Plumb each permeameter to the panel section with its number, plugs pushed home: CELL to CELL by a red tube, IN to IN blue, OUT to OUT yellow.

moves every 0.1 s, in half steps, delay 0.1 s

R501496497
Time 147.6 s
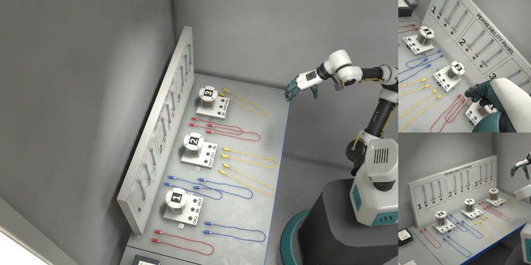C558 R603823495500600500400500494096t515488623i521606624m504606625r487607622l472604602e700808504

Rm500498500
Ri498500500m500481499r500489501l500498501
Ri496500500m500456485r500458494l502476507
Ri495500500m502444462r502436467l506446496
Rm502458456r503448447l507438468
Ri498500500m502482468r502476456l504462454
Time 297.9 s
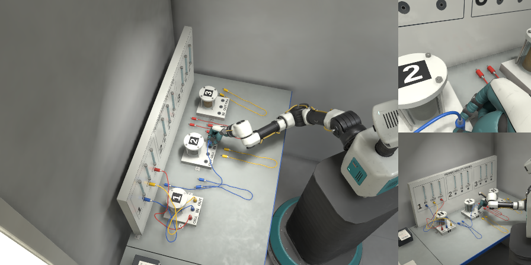C558 R509923499457584468447505585002t516535624i516560626m507545562r490543556l478542551e621889518

R504512500508500521500
R506516499t501514495i503483493
R504510498503500510500t501514496i502486495
R502504499
R502504499
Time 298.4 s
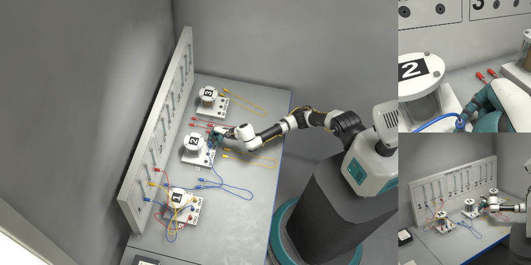C558 R509925499449581471447497585002t515534624i516559625m507545562r490543556l478542551e624892516

hold
R501500497
R502500499
R502502499
R502502499
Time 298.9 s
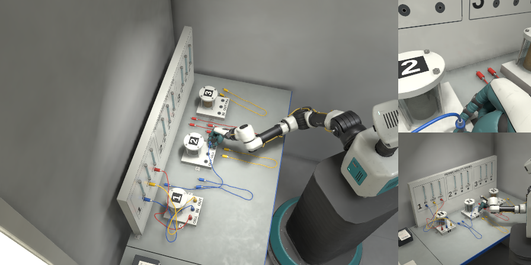C558 R509926499449581471447496585003t515535624i516559625m507545562r490543556l478542551e625893515

R502504499
R502504499t502518494i503483494
R502506499t502521492i503480492
R502508499t502523490i504477490
R502510499t503526489i505475488
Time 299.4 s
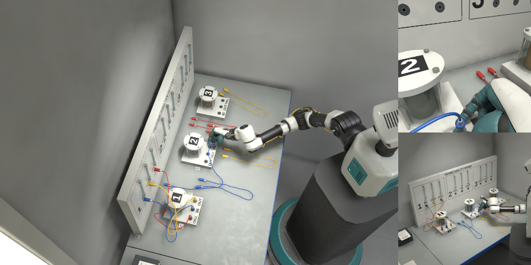C558 R509927499448581471447496585002t515535624i516559625m507545562r490543556l478542551e625893515

R502512499t503528487i506472486
R502516499t503529487i504470485
R502520499
R502524499i506471486
R504526498
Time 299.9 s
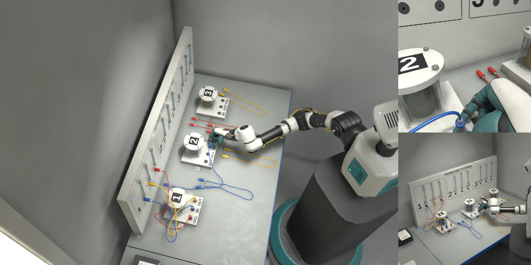C558 R509928499448580471447495585001t516536624i516559625m507545562r490543556l478542551e626894514

R504530498
hold
hold
R501516497
hold
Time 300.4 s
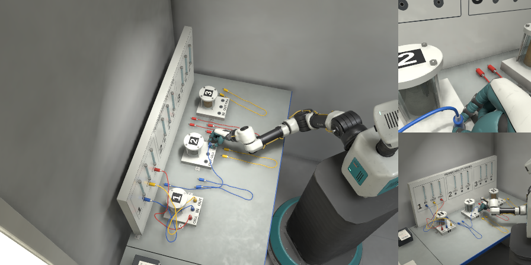C558 R510930499447580472447495585001t517536624i516559625m507545562r490543556l478542551e626895513

hold
R501510497t501515494i503484494
R499502498500500496500t500499500i500499500
R498492496503502492500t500498500i500502500
R496482495505502487500t499496500i499504500
R496470495509502482500t499491500i499509500m500500502r500499502l500499501
R494464496512500479500t498490500i499509500m500497504r501496503l501497503
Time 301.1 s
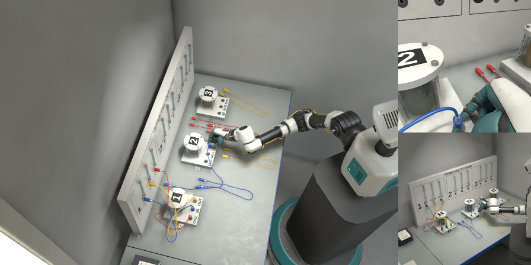C558 R509929499451583473447496585005t517533624i516562625m507545562r490543556l478542551e624895513

R496464497515500475500t499493500i500505500m500499505r500499505l500499504
R496470497513500476500t499498500m499498508r500499503l501499503
R498480496509500482500m499500506r500501505l500501504
Rm500500503r500499505l501499504
R502496499m500500502r500499505l501499504
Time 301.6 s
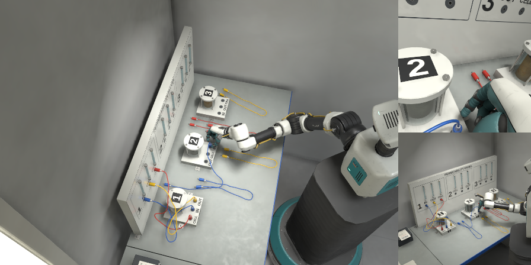C558 R509923499466592481447498585016t516525624i515569625m506543571r490541561l478540555e616895508

Rm500500502r500500502
Rr500500501l500500501
R501498497t500502500i500497500m500501502
R500498496t500506499i501493499m500501499r500500499l500501499
Rt499509500i500490500m500501501r500500501l501500500
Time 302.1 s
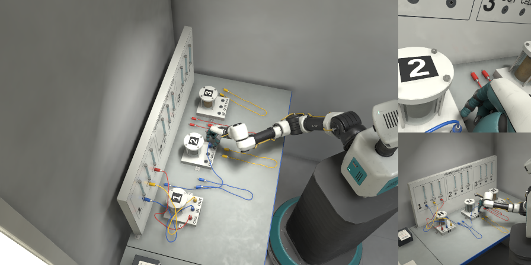C558 R509923499467593482447498585016t515525624i515569625m506543573r490540566l479539559e615895508

R501498497i500492500
Rt500502500i500497499m500500501r499500500
Rt500501500i500496500m500500501r499500500
Rt500503500r500500499
Rt500503501r501500500
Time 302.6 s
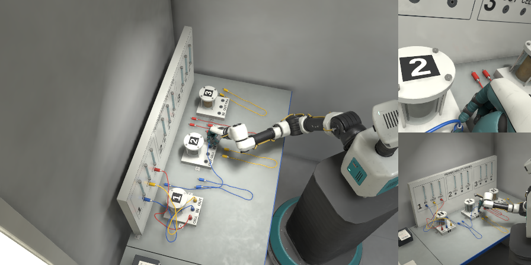C558 R509923499467593482447498585004t515533624i516559625m506544574r490540566l479539559e615895507

Rt500503500
Rt501503499i501495499m500500499
R502498499t500501500i500499500m499500500
R503502501t500501500i500501500m500500501
R504506503m500500501
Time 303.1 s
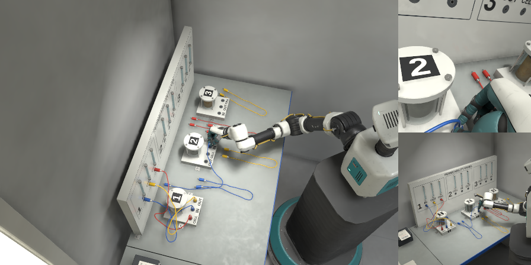C558 R509923499467593482447498585000t515536624i516556626m506544574r491540566l479539559e615895507

R505508502
R504510500
R504512498
R502516499t499501500
R503520501
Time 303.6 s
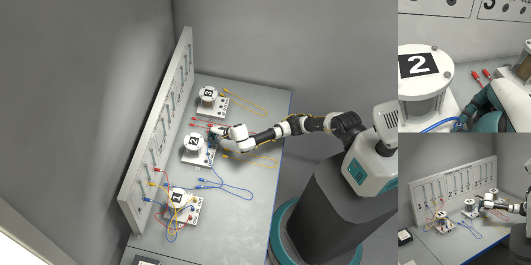C558 R509924499467593482447497585000t516537624i516558626m506544575r491540566l479539559e616895507

R504524500t498501500
R504526500
R504528500t496502500i500498500
R500520500i500496499
R501508497i500496499
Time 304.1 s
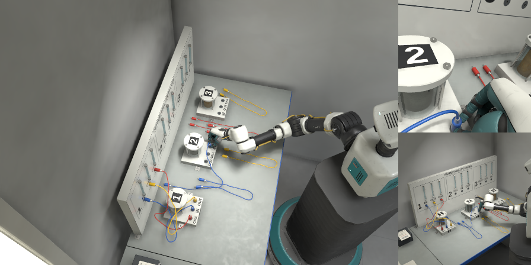C558 R509928500467593482447498585001t514535625i516559626m506544575r491540566l479539559e617896506

hold
Rt501504499i500496499
Rt502504499
Ri500495499
R501498497t503498499i500500498
R500492496t503489499i499509498
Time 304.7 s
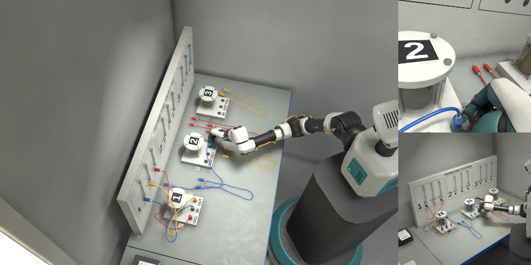C558 R509929500467593482447498585000t513536625i516559626m506544575r491540566l479539559e617897506

R500488496t503487499i499510498
R498480496i499511499
R500478500t500496500i500505501
R500476500i500501501
R500476500t499501501
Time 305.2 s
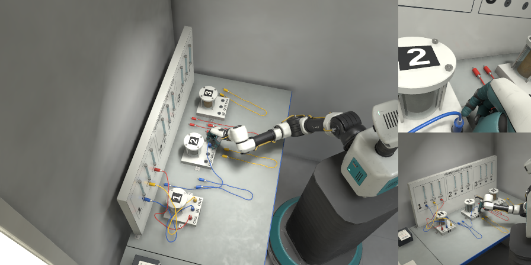C558 R509927499467593482447498585018t516524624i515570625m506544575r491540566l479539559e616896506

R499476498
R499478498
R501484497
R502490499
hold
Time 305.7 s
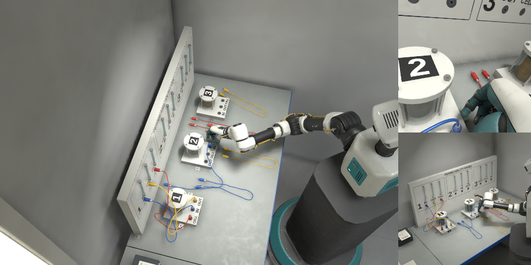C558 R509923499467593482447498585017t515525625i515569625m506544575r491540566l479539559e615895508

hold
hold
R498500496t500503499i500499500
Rt500507498i500495499m500500497r499500498l500500499
R498500496t500511500i501491501m500500499r499500500l499500500
Rt500509501i501490501
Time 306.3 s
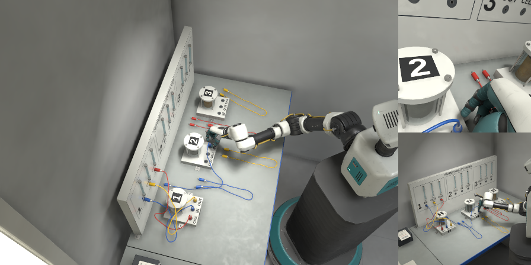C558 R508923499467593482447498585013t515527624i515568625m506544574r490540566l479539559e615895507

Rt500504501m500500502r500500501l500500501
Rt500504499i500494498m500500501l501500500
Rt500500499i500498499l501500500
Rt500504499i500495499m500500499r500500499
R504500500t500508498i501492498m500500497r500500497l500500498
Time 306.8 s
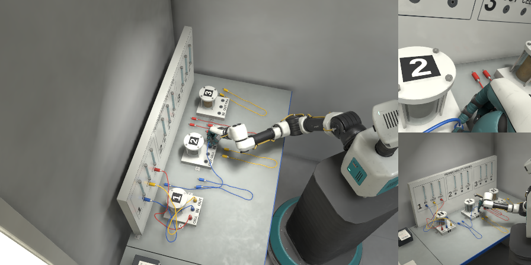C558 R508923499467593482447498585000t515536624i516557625m506543574r490540566l479539559e615895507

R505504502l501500497
R507508501m500500497r500500497
R505512502m500500497r500500497l501501497
R504514500m500500497
R504518500t500507498m500500497r500500497l500500498
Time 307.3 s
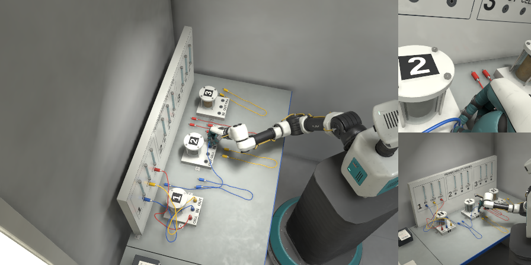C558 R509924499467593482447497585000t516538624i516555625m506544570r490540562l479539556e616895508

R504522498m500500497r500501497l500500498
R504526500
R504528500m500500497r500501497l500501498
R504532500
R504536500500502496500t499506498i501495499m500501498r500501499l500501499
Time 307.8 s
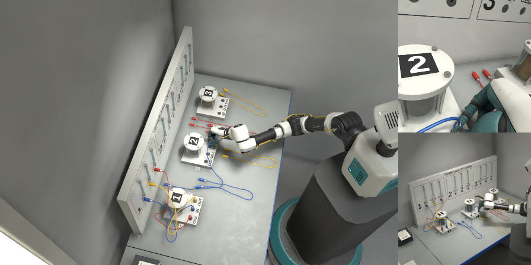C558 R509924499466592482447497585000t517537624i516554624m506544566r490541558l479540553e616895507

R504538500
R504532498
hold
hold
R503528496t498504499i500497499m500499502r500500501l500500501
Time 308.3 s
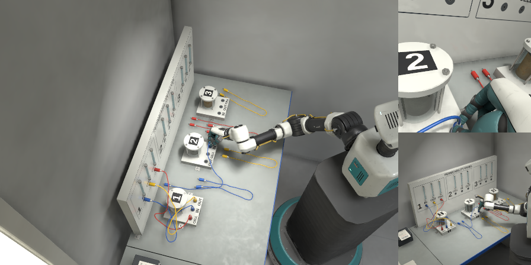C558 R509926500465592483447496585000t518538624i517555625m506545564r490542557l478541552e617896507

R503524496t498498500i499503500m500501503r500498503l501498502
R503518496t497491501i498510501m500500505r500499506l501498505
R503510496t497488501i498512501m500497505l500499504
R503500496t497488501i498512501m500497505r500500503l500500503
R503474496t499494500i499506500m500499504r500500502l500500502
R509454500t500498500i500502500r500500502
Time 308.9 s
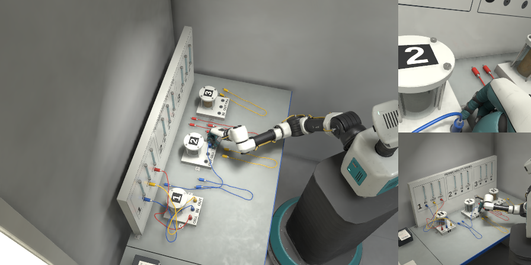C558 R509927500467593482447498585012t515527625i515566626m507542571r490540563l478539557e617896507

R513440505i500499500l500500502
R514440506t500501500m500501501r500500502
R511452504
R507472501
R504486498
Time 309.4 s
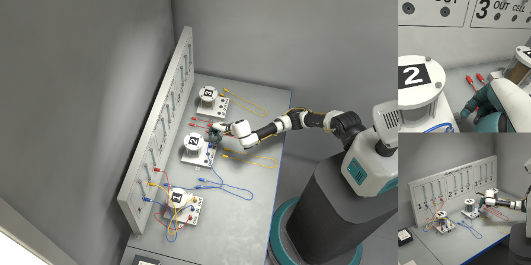C558 R511916501467593482447498585015t515526624i515568626m507543574r490540566l478539559e616890514

hold
hold
R497480499504496498500t500501500i500498500
R494462496507492497500
R486432494513484494500
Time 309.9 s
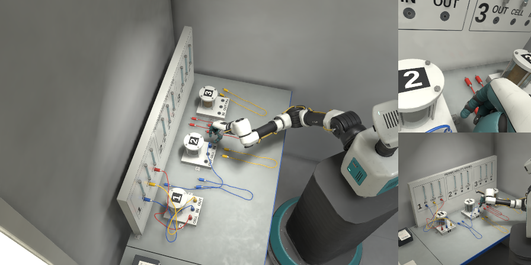C558 R511913501468593483446497584014t515526624i515567626m507544574r490540566l478539559e615889515

R480414490518478491500t500501500
R474406488523472489500
R473416486525470488500
R473434484527468487500
R474454484529466486500
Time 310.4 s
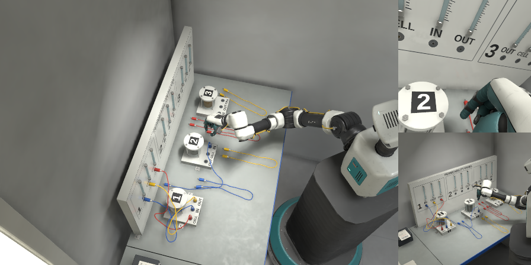C558 R506895499478597493430489571013t515527624i515566626m507544574r490540566l478539559e605886511

R476478483529466486500
R479498484528466484500
R485510487521474488500
R489512492516480492500
R496506495
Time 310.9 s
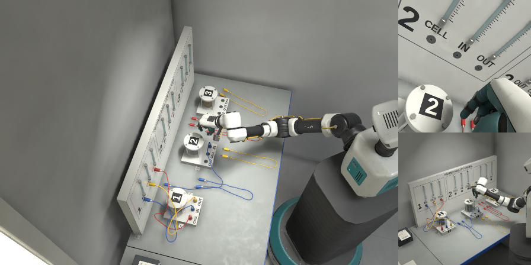C558 R501893496490599509413487548013t515527624i515566626m507544574r490540566l478539559e596888498

hold
R504498498500500500500
R504498498
hold
B503499504
B512496516
B523492531
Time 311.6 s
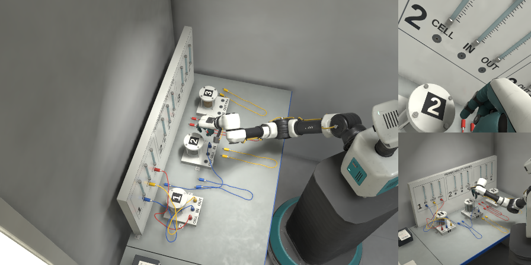C558 R500894495490599511412486545013t515527624i515566626m507544574r490540566l478539559e595888496

B531489541
B532489541
B525492532
B512496516
hold
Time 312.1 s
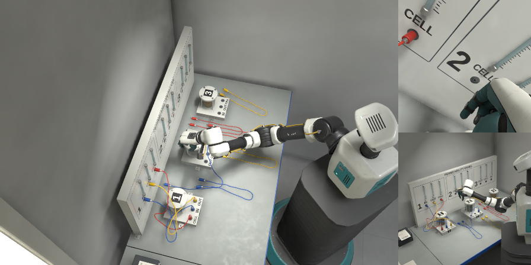C558 R477895473490599510407487534013t515527624i515566626m507544574r490540566l478539559e573888485

hold
hold
hold
hold
hold
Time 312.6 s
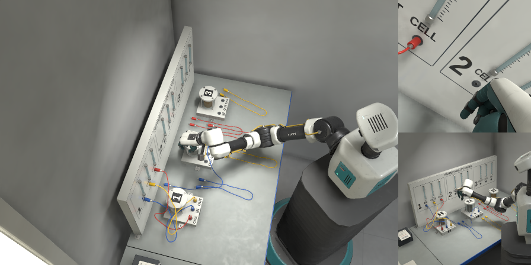C558 R479893472488599510407486533013t515527624i515566626m507544574r490540566l478539559e573888485

hold
hold
hold
hold
R498504496503492496500
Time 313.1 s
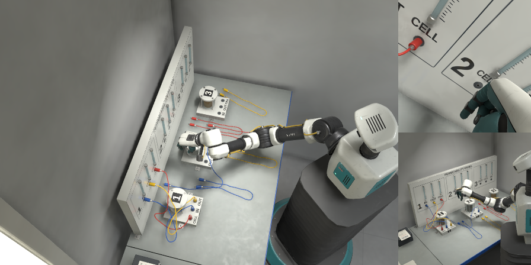C558 R478894472489599510407486533013t515527624i515566626m507544574r490540566l478539559e572888485

R497510493505484493500
R491522486509470487500
R487532482512458483500
R482540477513446481500
R482540477514442482500
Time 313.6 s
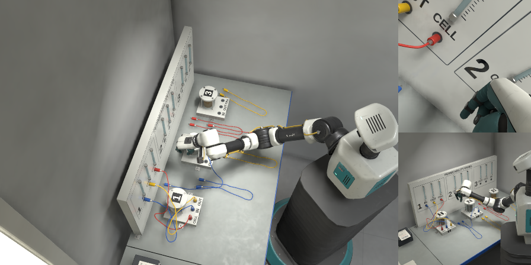C558 R476898470495599514402492516013t515527624i515566626m507544574r490540566l478539559e571888483

R482540476514440487500
R481540474513438489500
R482540471512438492500
R482536471509438496500
R482536471509438500500
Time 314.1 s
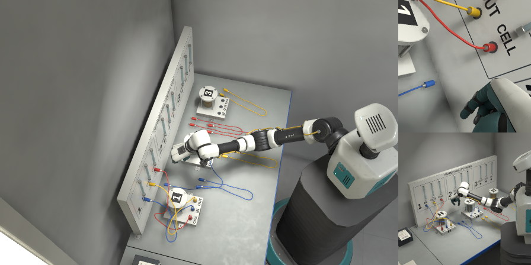C558 R471909464497597523406505467013t515527624i515566626m507544574r490540566l478539559e568887479

R479534470508436503500
R477534467506436508500
R477530462505438511500
R477528462503440516500
R477524462505442520500
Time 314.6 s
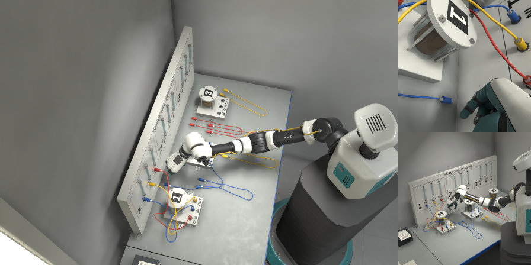C558 R465918457482595524434506425013t515527624i515566626m507544574r490540566l478539559e565885475

R476522465504446522500
R478518464502454523500
R483512470501464520500
R490506480501476515500
R496498491
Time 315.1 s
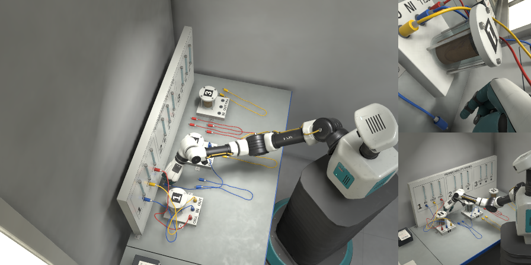C558 R458924448459590514470501405013t515527624i515566626m507544574r490540566l478539559e563883471

hold
R502496499500498500500
hold
hold
hold
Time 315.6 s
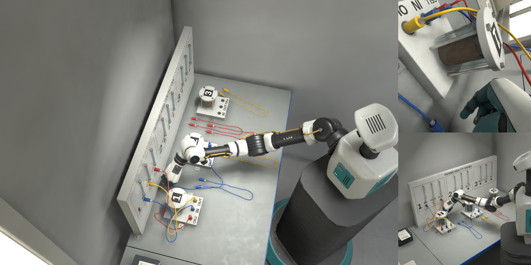C558 R457925446455588512475500403013t515527624i515566626m507544574r490540566l478539559e562882470

R501506502
R496520502
R492540502
R490548503
R495550503
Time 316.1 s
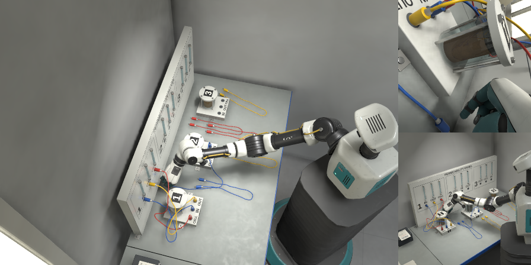C558 R456930447455588512475500403013t515527624i515566626m507544574r490540566l478539559e561881468

R498538501
R502526499
R504514500
R504504500
hold
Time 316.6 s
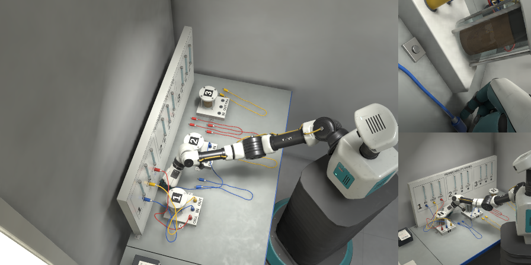C558 R454938447454588511475500403012t515527624i515566626m507544574r490540566l478539559e558877464

Ri500500499
hold
Rt501500500
Rt501505500i501496500
Ri500497500
Ri500497500
Rt501505500i501496500
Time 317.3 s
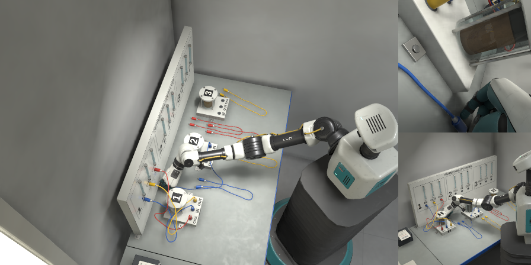C558 R454938447454588512475500403009t514530624i515565625m507544574r490540566l478539559e558877464

hold
Rt501505500i501495500
Rt500505500i500494500
Rt500503500
Rt501506498i501493498
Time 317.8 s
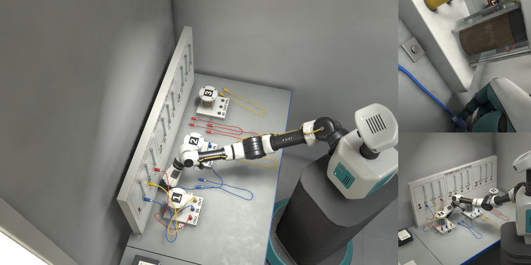C558 R454938447454588511475500403003t515535625i515562626m507544574r490540566l478539559e558877464

Rt502516493i503483493m500500497r500500497l501500498
Rt503526489i505474488
Rt503527488i505473487m500500497l501501497
Ri505473488m500500497r500500497
Rt504526488m500500497l500500498
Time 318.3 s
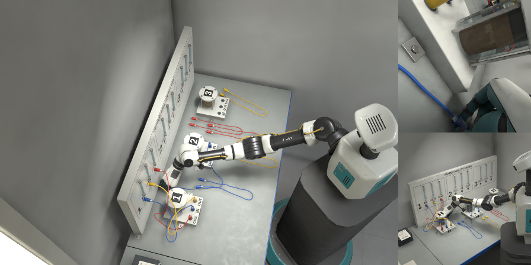C558 R454938447454588511475499403000t515537624i516560625m507544571r491540563l479539557e558877464

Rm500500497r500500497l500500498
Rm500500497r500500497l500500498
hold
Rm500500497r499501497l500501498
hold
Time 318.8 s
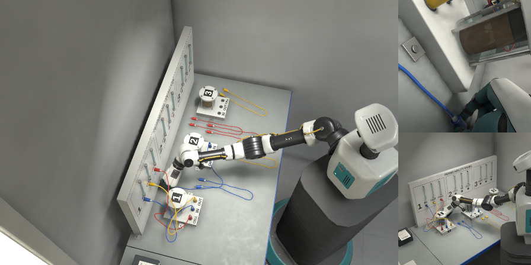C558 R454938447454588511475500403000t515538624i516560625m507544566r490541558l479540553e558877464

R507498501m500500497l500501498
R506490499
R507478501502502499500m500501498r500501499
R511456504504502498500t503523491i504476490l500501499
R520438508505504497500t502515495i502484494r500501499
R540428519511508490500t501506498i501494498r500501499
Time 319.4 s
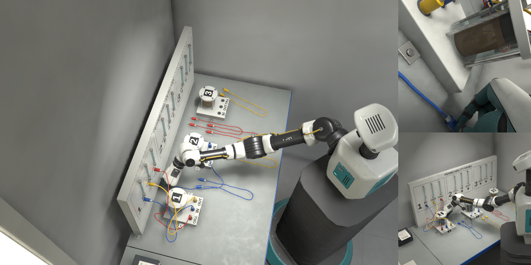C558 R455933448455589513474501403000t515544622i517553623m507545563r490542557l478542551e559879466

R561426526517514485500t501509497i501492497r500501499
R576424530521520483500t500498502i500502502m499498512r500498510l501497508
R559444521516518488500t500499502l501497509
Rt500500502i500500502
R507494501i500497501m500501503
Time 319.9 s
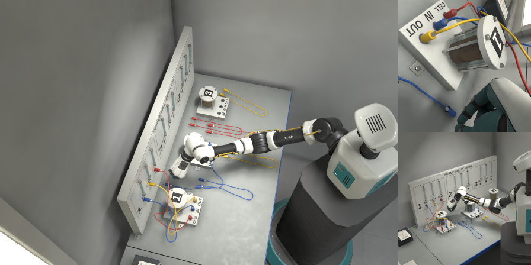C558 R468919454466590529464516408000t515542624i517556625m506543573r490540565l479539559e567886476

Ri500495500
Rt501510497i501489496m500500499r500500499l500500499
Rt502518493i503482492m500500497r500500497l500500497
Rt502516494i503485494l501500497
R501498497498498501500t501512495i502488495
